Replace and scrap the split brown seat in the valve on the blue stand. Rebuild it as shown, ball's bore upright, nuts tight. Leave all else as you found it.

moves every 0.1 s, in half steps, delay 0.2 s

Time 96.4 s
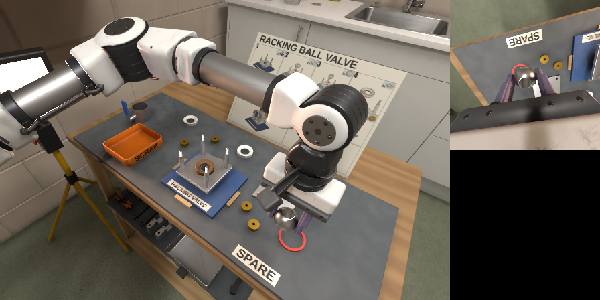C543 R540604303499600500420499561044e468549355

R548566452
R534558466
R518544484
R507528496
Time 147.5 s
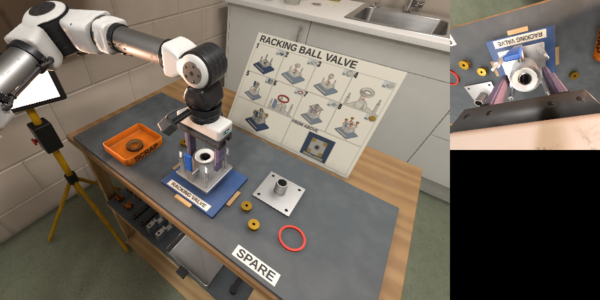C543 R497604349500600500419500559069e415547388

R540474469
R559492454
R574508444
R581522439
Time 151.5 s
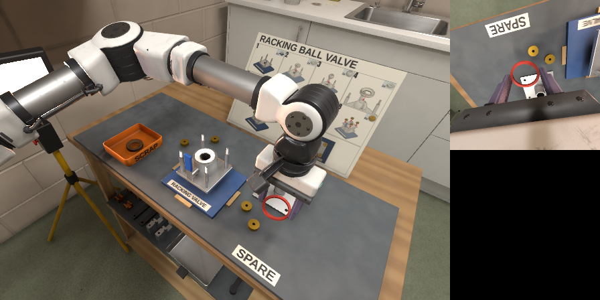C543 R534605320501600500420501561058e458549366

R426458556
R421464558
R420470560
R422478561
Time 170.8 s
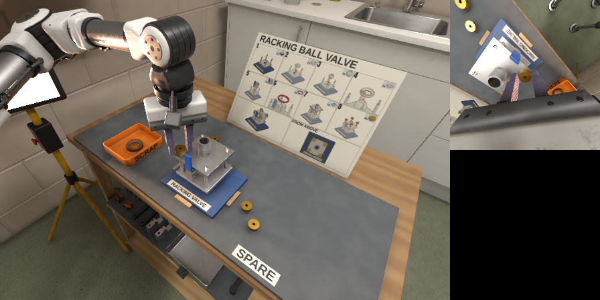C543 R483595346500600500406500465033e406552390

R513500498
R500500538
R481500562
R476500552
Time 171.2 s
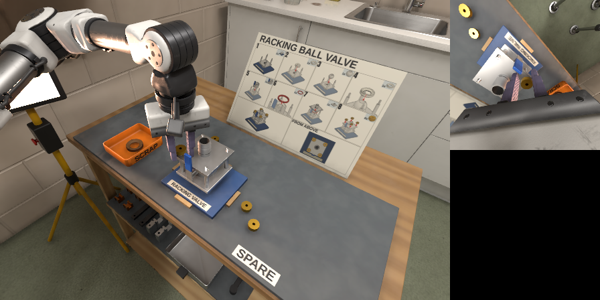C543 R485595343500600500406500465027e409551390

R484500515
R502500466
R519500438
R524500448
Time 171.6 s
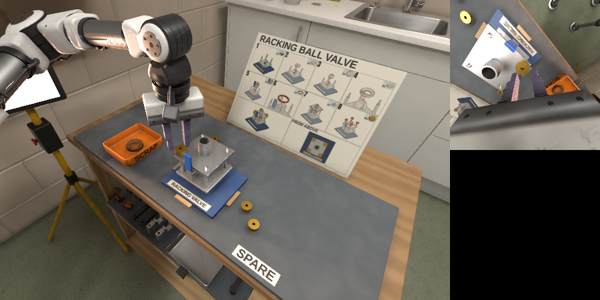C543 R481595351500600500406499465027e402553391

R516500485
R500500535
R481500562
R476500552
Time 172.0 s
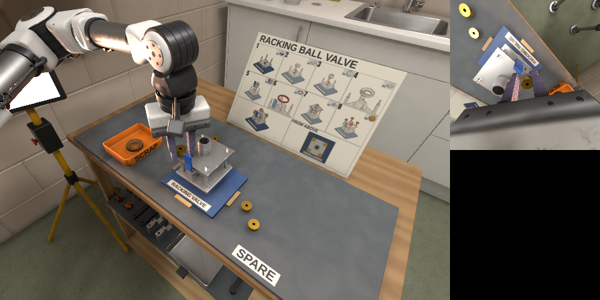C543 R485595344500600500406500465027e408551390

R484500515
R500500465
R519500438
R524500448
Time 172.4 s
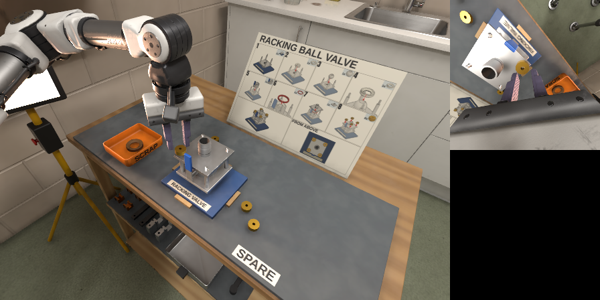C543 R481596351500600500406499465027e401553391

R516500485
R500500535
R481500562
R475500550
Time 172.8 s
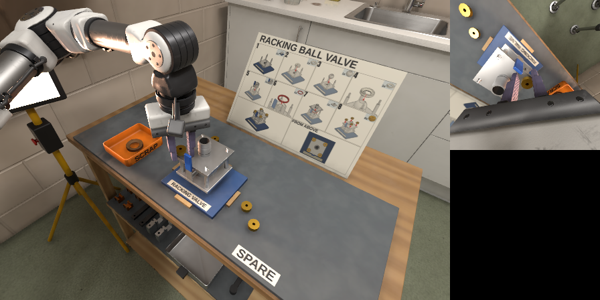C543 R485596344500600500406500465027e408551390

R484500515
R502500466
R519500438
R522500447
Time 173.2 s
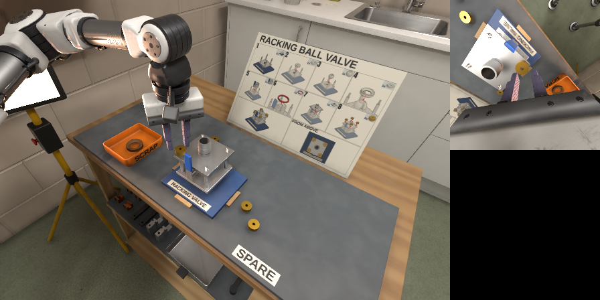C543 R481596351500600500406499465027e401552391

R516500485
R500500535
R481502562e454522509
R476502552
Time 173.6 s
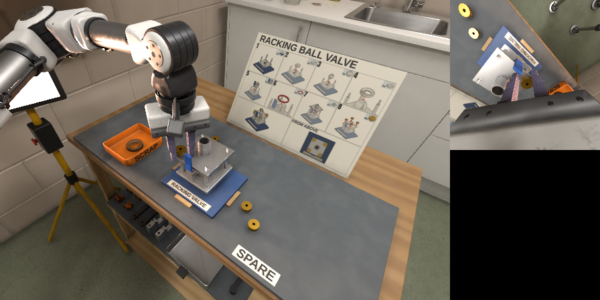C543 R485596344500600500406500465027e408551390

R484502515
R500500465
R518498437501500499500
R514498444
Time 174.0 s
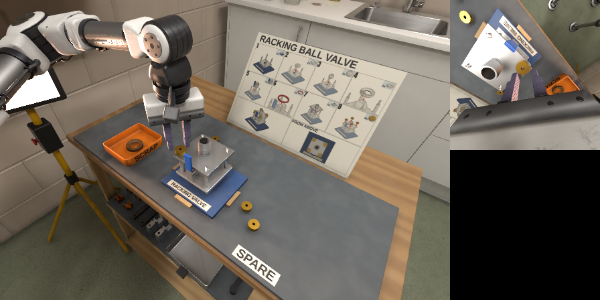C543 R481596351499600499406499465027e402553391

hold
R497498494
hold
hold
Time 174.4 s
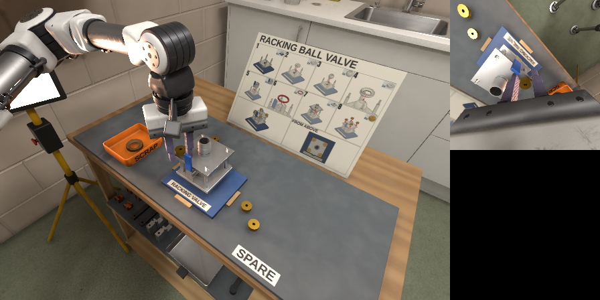C543 R484596342500600500406501465027e408551390

R507500504
R513502512
R501502540
R481500562
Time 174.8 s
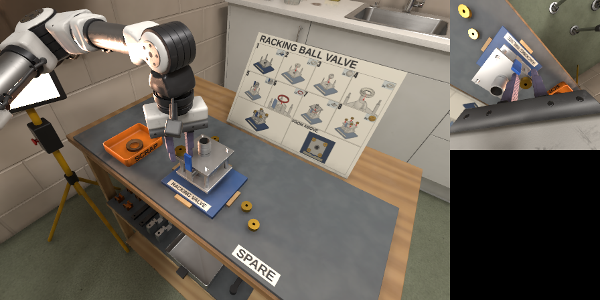C543 R485596343500600500406500465027e408551390

R476500552
R482500513
R502500463
R520500437
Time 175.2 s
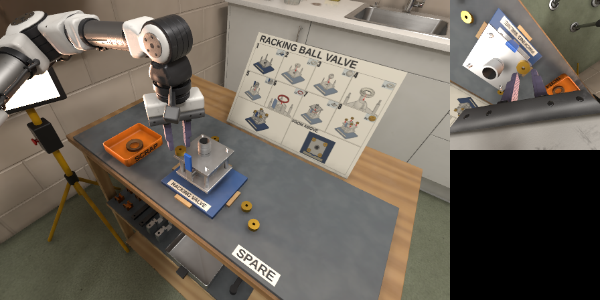C543 R481596351500600499406500465027e402553391

R524500448
R516500485
R500500535
R481502562
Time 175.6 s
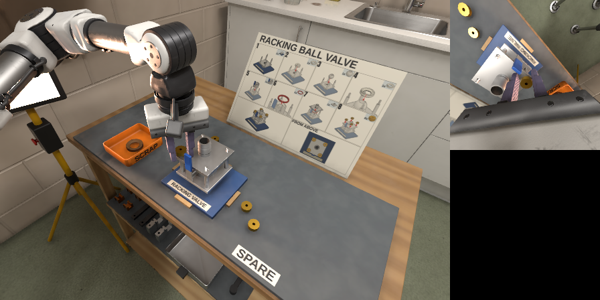C543 R485596343500600501406501465027e408551390

R476500552
R484500515
R500500465
R518500437
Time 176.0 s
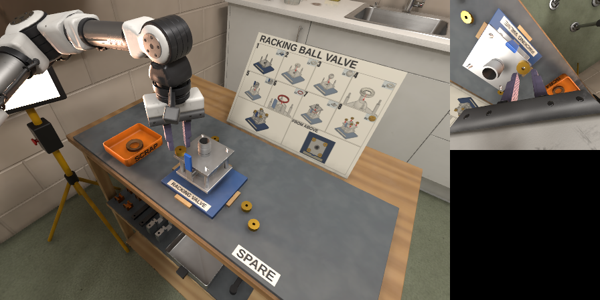C543 R482596351500600500406500465027e402553391

R524500448
R516500485
R500500535
R481502562
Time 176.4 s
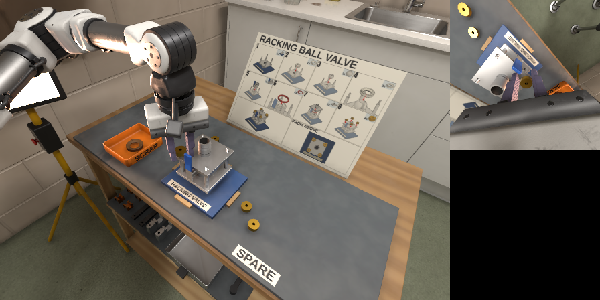C543 R485596343500600500406500465027e409551390

R476502552
R482502513
R500500465
R519498438
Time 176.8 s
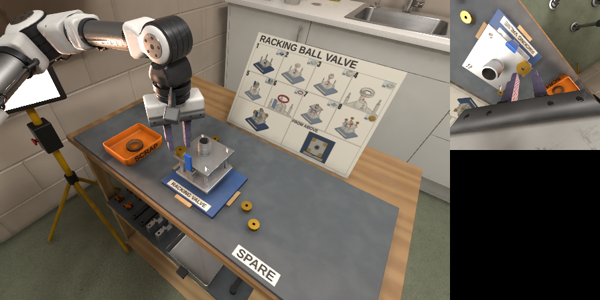C543 R481596351500600500406500465027e402553391

R524498448
R516500482
R500500533
R481502562
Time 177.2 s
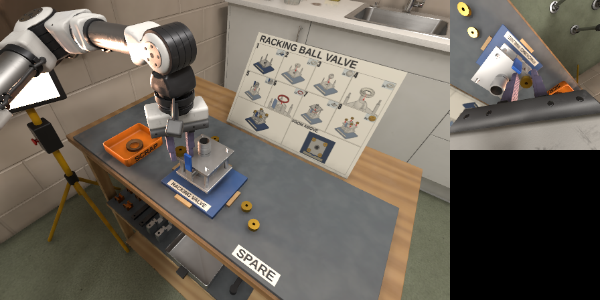C543 R485596343500600500406500465027e408551390

R475500556
R481502523
R498500485
R514498470
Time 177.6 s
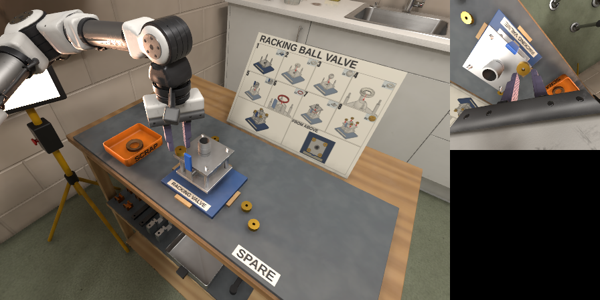C543 R481596351500600500406500465027e401553391

R513500474
hold
R500500497
hold
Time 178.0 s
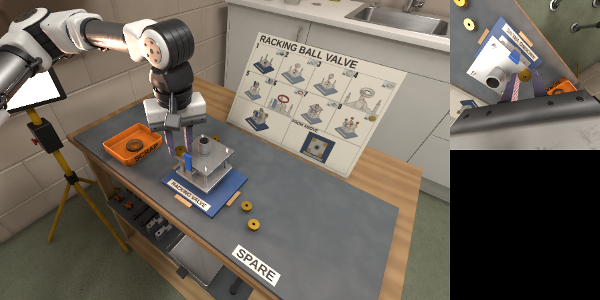C543 R483596347500600500406500465027e405552390

R500500500500500500473
hold
hold
hold
R499500499499506501500
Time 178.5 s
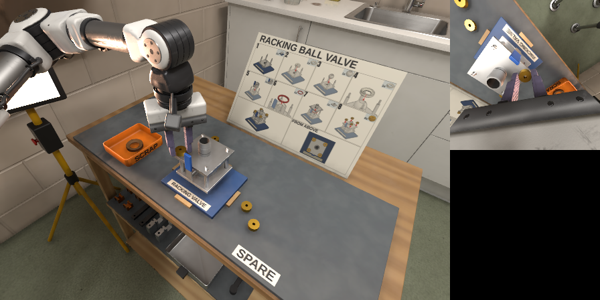C543 R483596347500600500406501465025e405552390

R500500500499530501500
R500500500500556500500e501504501
R500500500500570500500e497494500
R500500500500570500500
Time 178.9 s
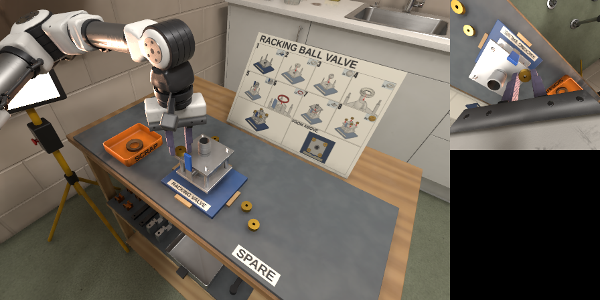C543 R483596347500600500401500484025e405553391

R500500500500554500500
R500500500500536500500
R500500500500500500500
hold
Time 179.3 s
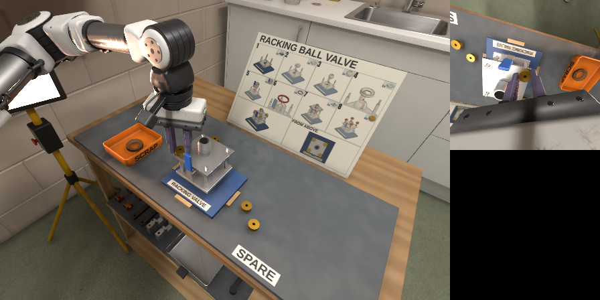C543 R483596347500600500402500520023e405553391

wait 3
R500500500500498500514
R500500500500498500509
hold
hold
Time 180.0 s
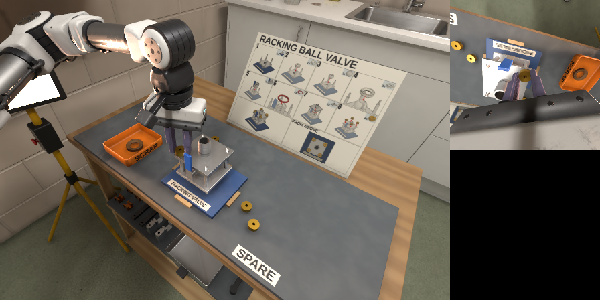C543 R483596347500600500402500518023e405553391

hold
R500488500500496500500
R501470499500490500500
R508452497500482500500
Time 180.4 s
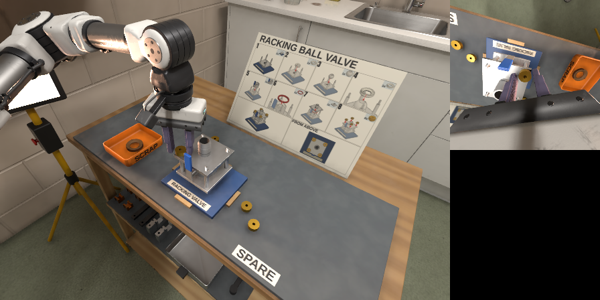C543 R483596347500600500402500518032e405553391

R521444492500474500500
R539452484500468500500
R554472477500466500500
R570496469500462500500
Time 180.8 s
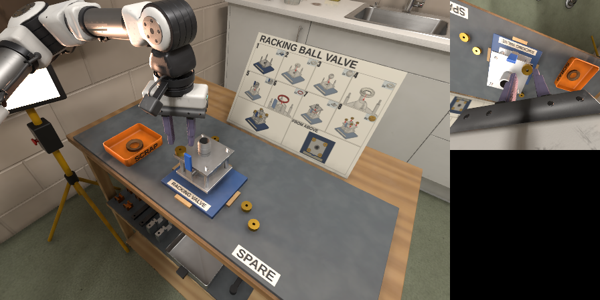C543 R485587346500600500400500505032e407547389

R582518464500456500500
R586538463500450500500
R584554463500450500500
R575566466500450500500
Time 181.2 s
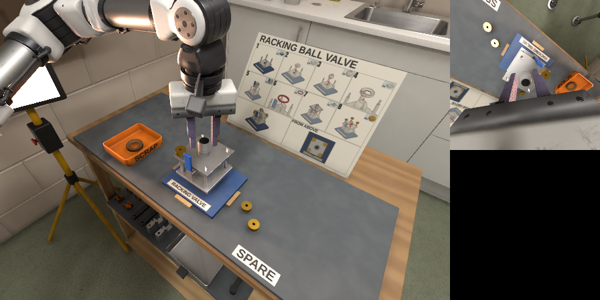C543 R499585340500600500403500477032e421541384

R568576471501450499500
R557584474501450499500
R546588480501452499500
R529582486500460497500
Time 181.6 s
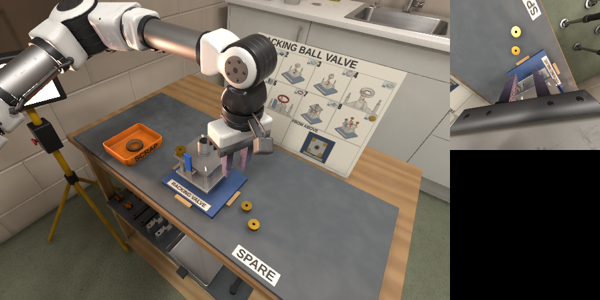C543 R517600332499600500420500440032e441544378

R515566492499468499500
R506542497500480500500
R501518499
hold
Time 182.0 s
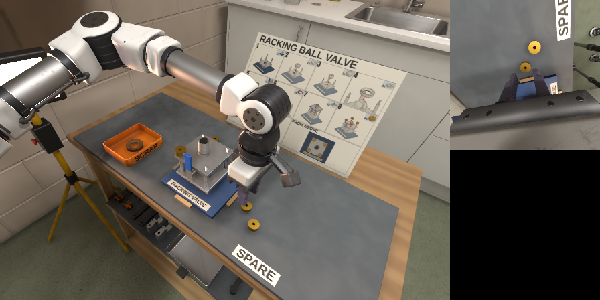C543 R522616330499600500440499420032e446549376

R500500500499500499500
hold
hold
R499508499
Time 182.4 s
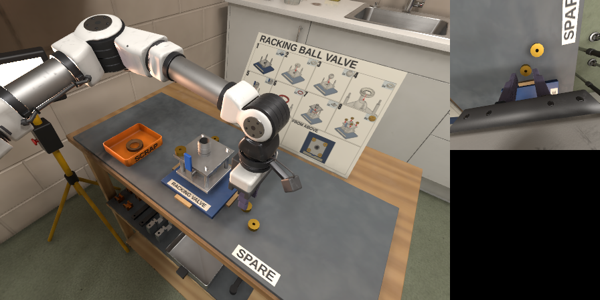C543 R523617330500600500441500419032e446549376

R499522499
R499528499
R501524499
R501516499
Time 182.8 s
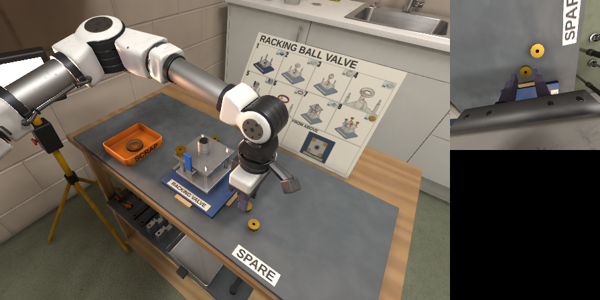C543 R522620329500600500441500419032e446551377

R500508500
hold
hold
R500500500500500500487
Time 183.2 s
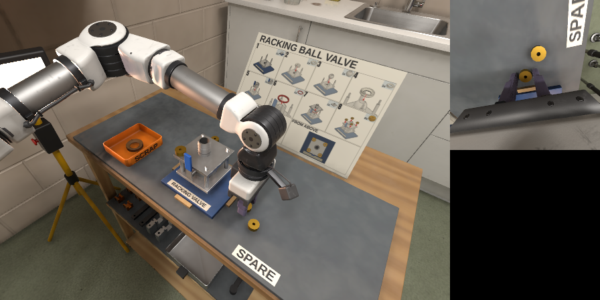C543 R523623329500600500441500419032e446552377

hold
hold
hold
hold
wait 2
